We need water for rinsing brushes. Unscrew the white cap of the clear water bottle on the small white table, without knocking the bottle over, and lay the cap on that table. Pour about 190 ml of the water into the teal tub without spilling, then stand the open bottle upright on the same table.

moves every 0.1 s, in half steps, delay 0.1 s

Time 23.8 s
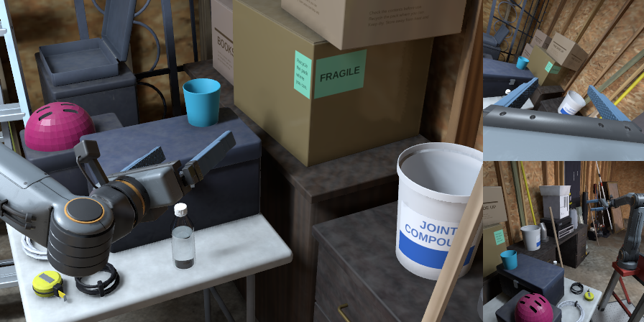C531 R480626465542507590584460464128e363605457

hold
R498504506498500502500
R495510514497500508492
R490520527493500515500
R485530539488500521491
R478542556482498528500
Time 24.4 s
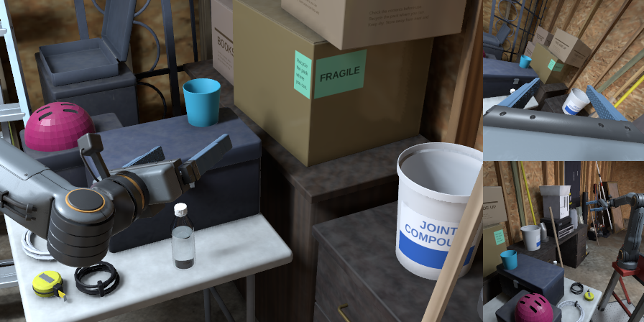C531 R478630470540516590588467466111e359605460

R475552568477498532488
R470560581473498534500
R463566589469498537489
R462570593465496535500
R462570595464496529488
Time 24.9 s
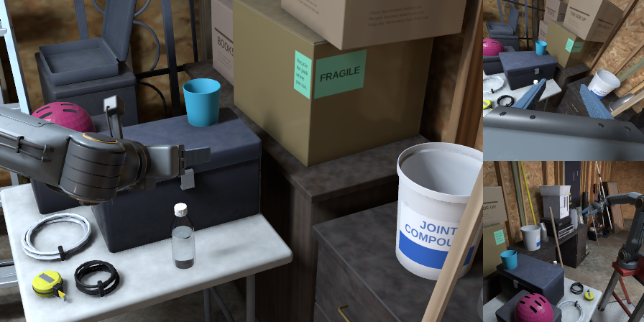C531 R469647492527550582596489474088e348606461

R464570595464496523500
R462568593463496519489
R463568591465496515500
R463568593467496509488
R465566593468496505500
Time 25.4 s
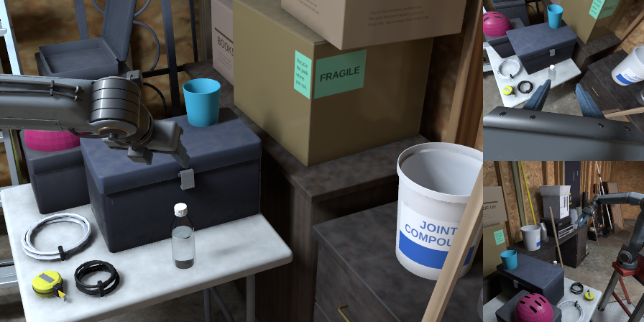C531 R460666518515578561598497480053e346606453

R466564595470496500489
R468564595474494496500
R468564595477494492489
R470566595479496490500
R473564592481498490494
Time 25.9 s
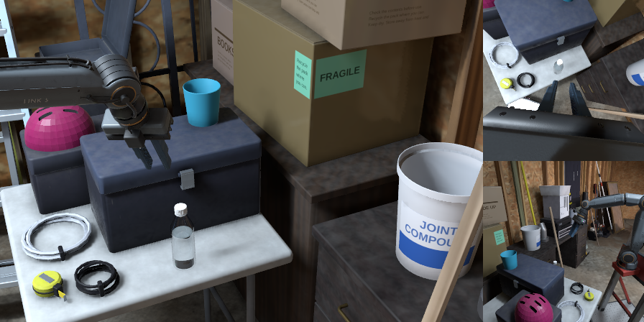C531 R451683543517590539598488485031e356605451

R481566586482500495500
R488568579482504501497
R500572570483508509500
R507574560481514514500
R514572549477518518500
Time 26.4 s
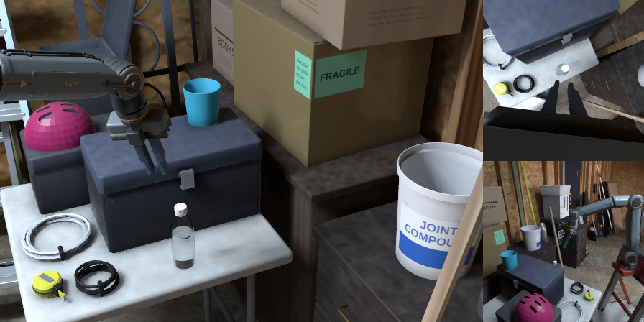C531 R450702563516597521598488482022e374606469

R517566539478520522500
R518558529482518520500
R516546523483516515500
R513532517487512511500
R509524511493508507500
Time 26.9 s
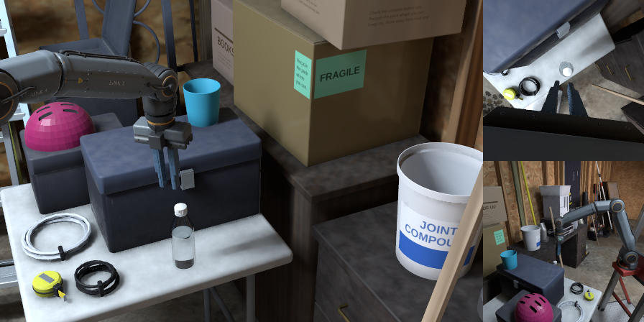C531 R454716571502600502595499467022e390614491

R504512506496506504500
hold
hold
R500502500
R504514504
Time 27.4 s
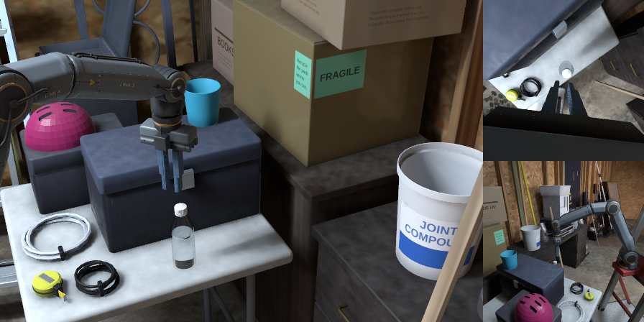C531 R455718572500600500594500465022e392616493

R509526509
R515542513
R515552515
R513554513
R507548507
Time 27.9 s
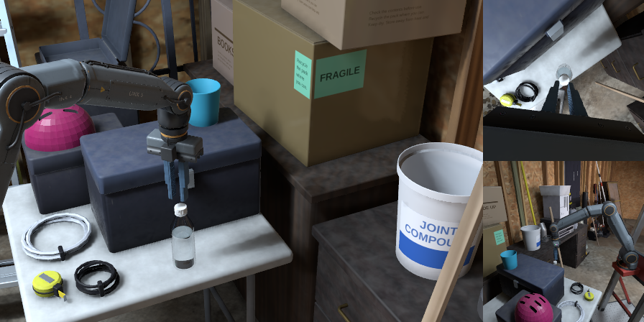C531 R458729575499600500594500465022e397619498

R504542502502500498500
R500536500
R500532500
R500538500
R500540500
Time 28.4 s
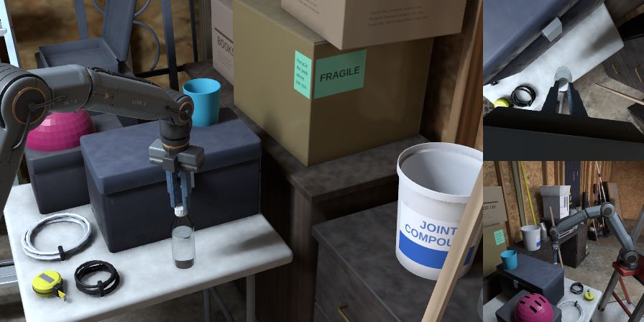C531 R458734575500600501594500465022e398620500

hold
hold
R500548500498498500500
R500552500498492500500
R500554498500478500500
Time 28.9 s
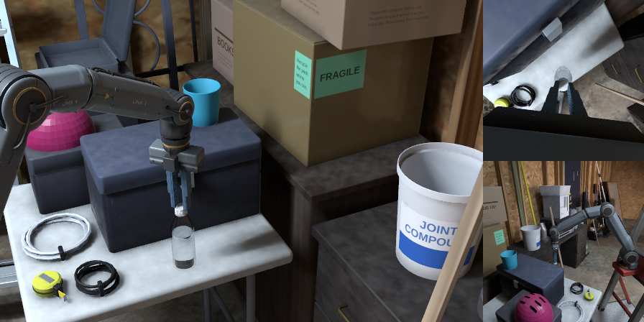C531 R459734575500600500594500467022e398621500

R498554498500466500500
R498554500498450500500
R498554500498438500500
R498554498498432500500
R498554498500430498500
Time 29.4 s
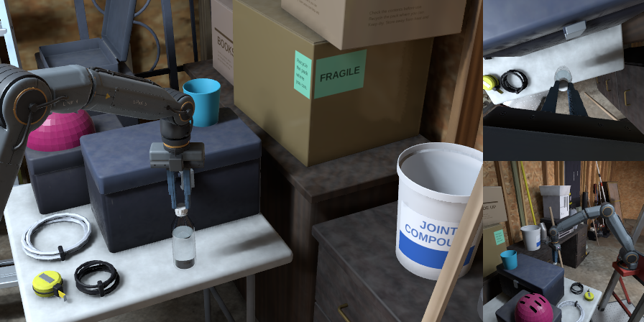C531 R459734575500600500599500512022e398621500

R498554498500440500500
R498556498498454500500
R498556498498472500500
hold
hold
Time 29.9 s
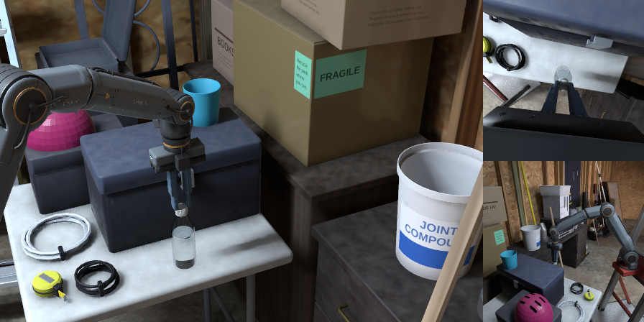C531 R459734575500600500589500546022e398621500

R498536498
R496518498500500500518
R496508498
R496498500500500500522
R498496500
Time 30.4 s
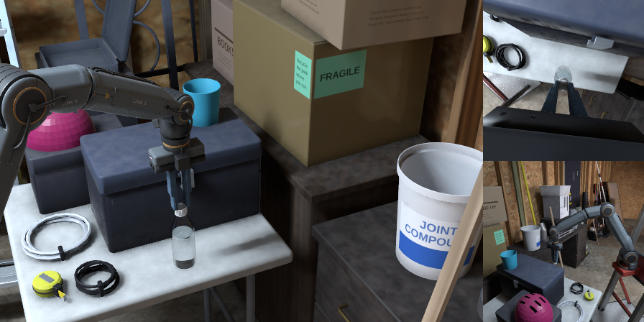C531 R458733575500600500589500545036e398620500

hold
hold
R500500500
R500508500
R500516500
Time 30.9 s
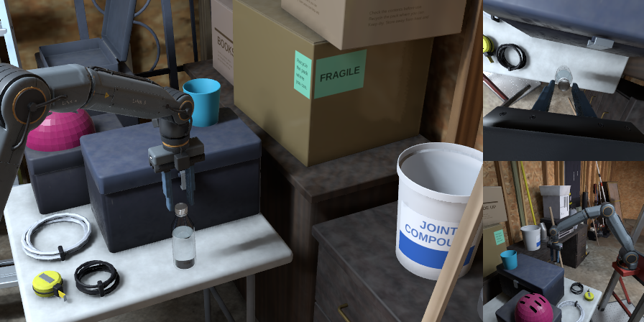C531 R458734575500600500589500546044e398620500

R500518500
R500514500500500500460
R500508502500500500460
R500502500500500500460
R500500500
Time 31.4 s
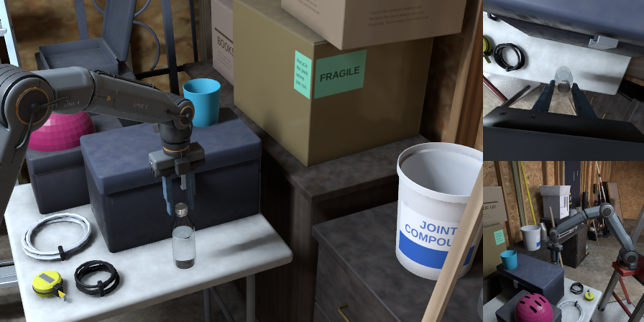C531 R458736575500600500589500546044e398621500

hold
hold
hold
R500500500500500500469
R500502500
R500508500
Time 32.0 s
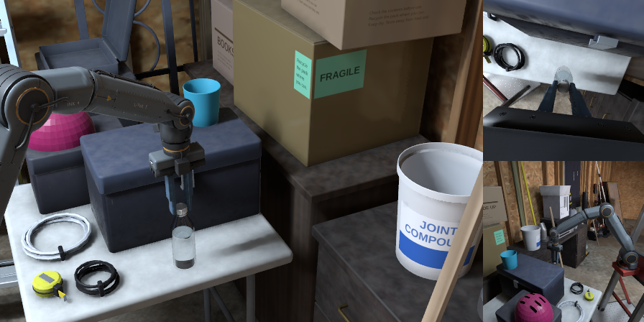C531 R458737575500600500589500546030e398621500

R500514500500496500500
R500518500500480500500
R500520500500458498500
R500520500500430498500
R500520500500406498500
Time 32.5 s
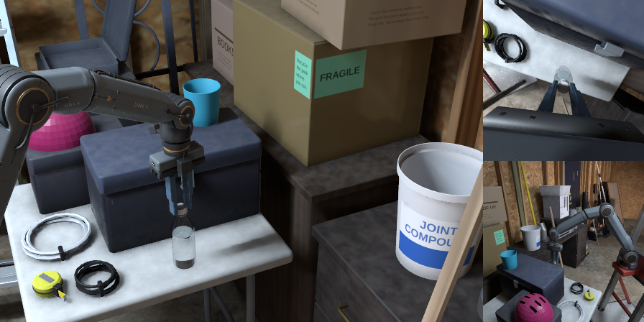C531 R458736575500600500571500570030e399621501

R500520500500394498500
R500520500500390498500
R500520500500390498500
R500520500500392498500
R500520500502392498500
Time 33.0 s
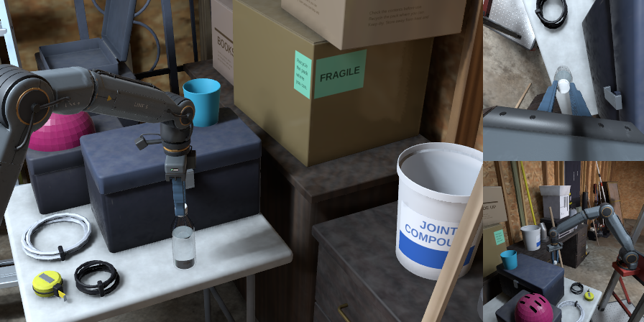C531 R458736575500600500479500598030e399621501

R500520500502392498500
R500520500500392498500
R498520500500390498500
R498520500500390498500
R500520500500392498500
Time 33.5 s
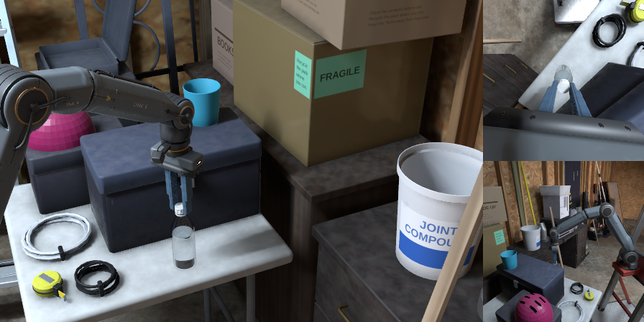C531 R458736575500600501406500534030e398621500

R500520500498392498500
R500520500498392498500
R500520500500392498500
R500520500500390498500
R500520500500390496500
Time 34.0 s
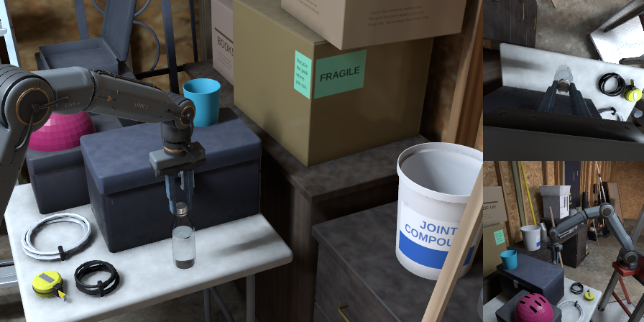C531 R458736575499600500421499439030e399621501

R500520500500390496500
R498520500500392496500
R498520500500392498500
R498520500500392498500
R500520500500394498500
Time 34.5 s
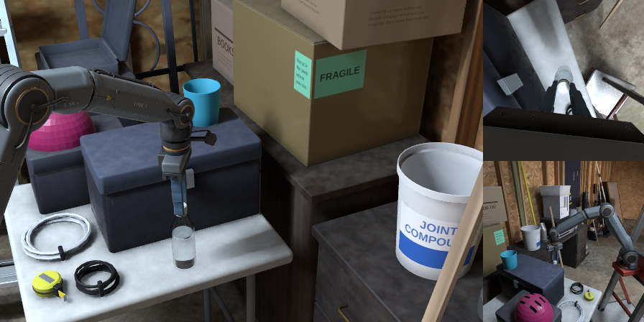C531 R458736575500600500510500400030e398621501

R498512498500412498500
R498502498500436500500
R498490498500464500500
R500476500
R500468500
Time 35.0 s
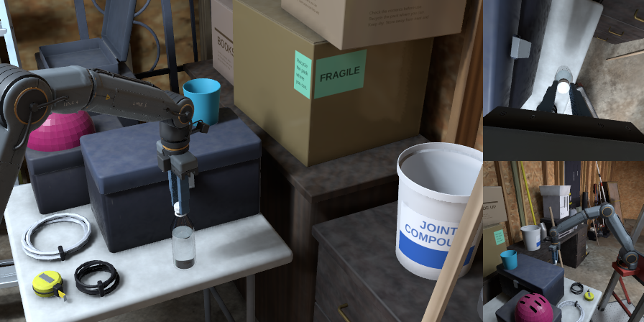C531 R458734575500600500556500417030e398620500

R500472500
R500484500
hold
R500500500
hold
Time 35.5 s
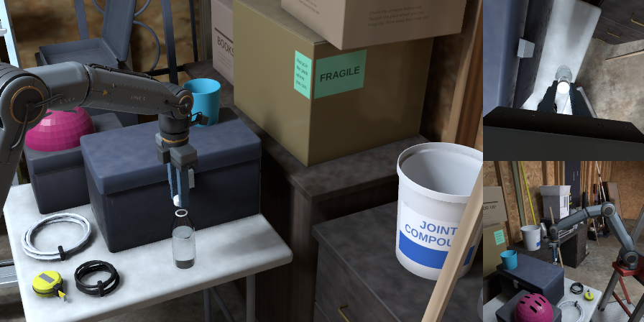C531 R458730575500600500556500417030e397619499

R498500500
R492500497500502500500
R481500492500508500500
R467504485500516500500
R454512480500524500500
R448530476500536502500
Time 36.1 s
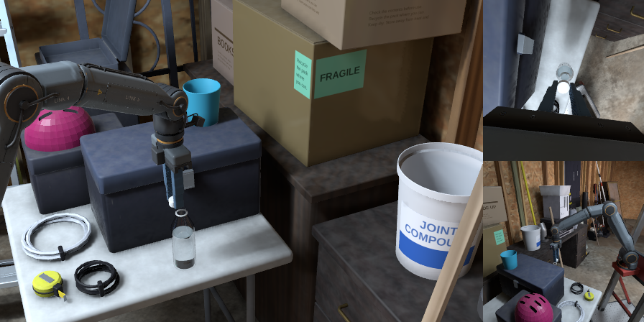C531 R453731573501600500549500413030e393617495

R446552474500546502500
R448574476500554502500
R452588480500558500500
R460596481500558500500
R467596485500556500500
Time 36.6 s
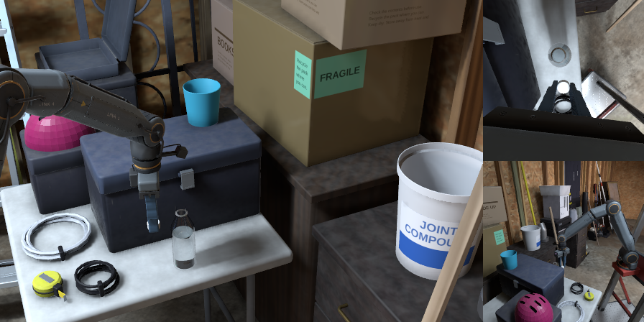C531 R439749566500600500503500400030e390616497

R477598490500550502500
R485594493500542502500
R494582497500532500500
R498568500502522500500
R500552500502512500500
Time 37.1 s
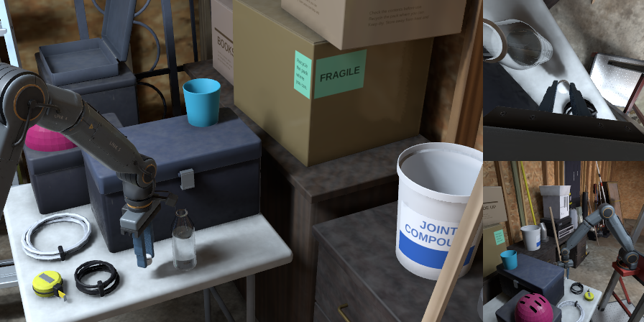C531 R434773564500600500464499407030e397624507

R500536500500506500500
R500522500
R500512500500500498516
hold
hold
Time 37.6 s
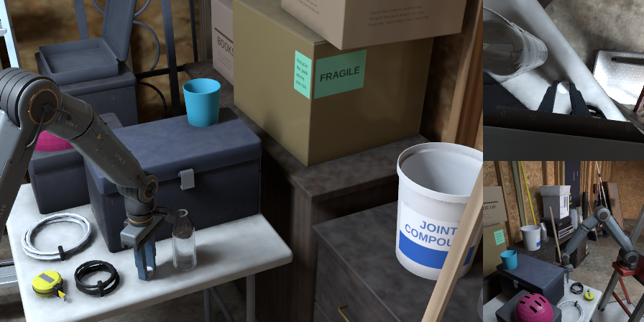C531 R434780564500600500460500408030e398626510

hold
hold
hold
R500492500
R500480500502502500504
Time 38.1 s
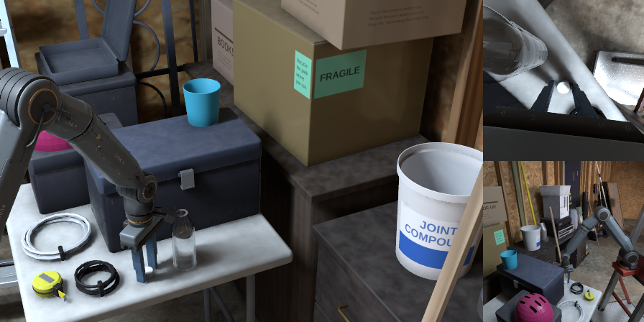C531 R434780564500600500460500408046e398626510

R502462498506508500500
R502446496510516495511
R503426494519530490500
R505408490529544488508
R509394487543560486500
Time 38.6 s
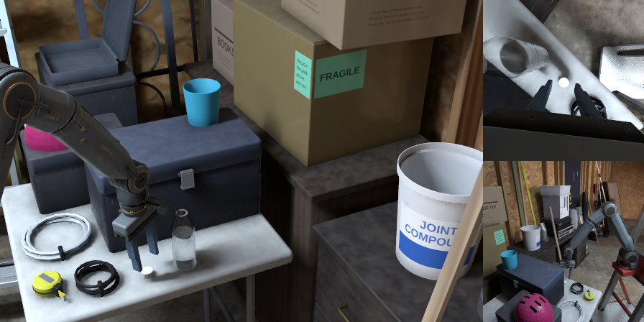C531 R435763563509599514442516421065e389615494

R509392485553570488508
R511396485560572493500
R513412489560566497507
R514444495544550502500
R510478501524528504500
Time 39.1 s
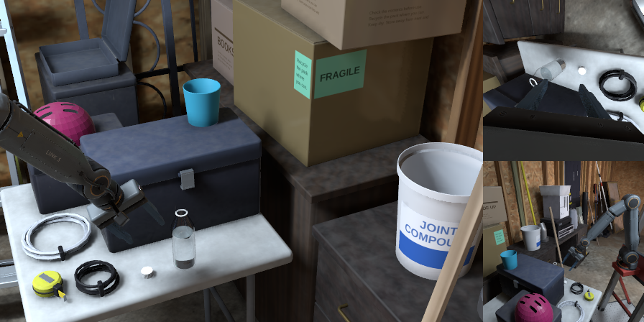C531 R438739560533582547412545484080e371606467

R508496503510514503500
hold
hold
hold
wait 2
R508504503508512503503
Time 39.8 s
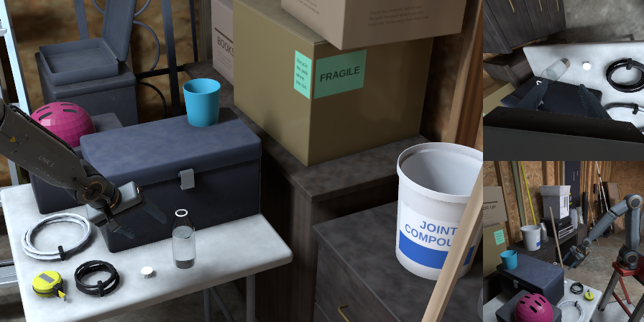C531 R439739560535580549411544491080e371606467

R517510507517526507507
R521514508523534512500
R521514508527534514500
R521514510529534514505
R525516512536540517500
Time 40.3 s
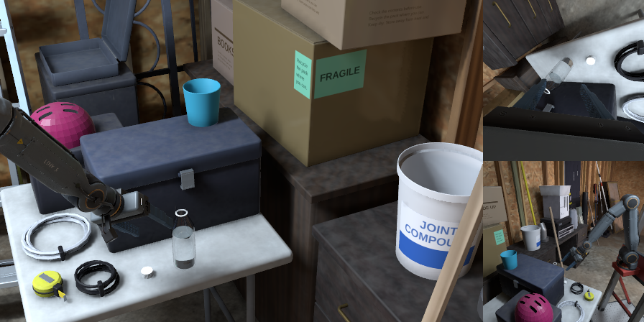C531 R443742562541574553409535522093e375607473

R531520513544548524503
R529520512544544524500
R523516510536532521500
R515508507523520514500
R506502502510508505500
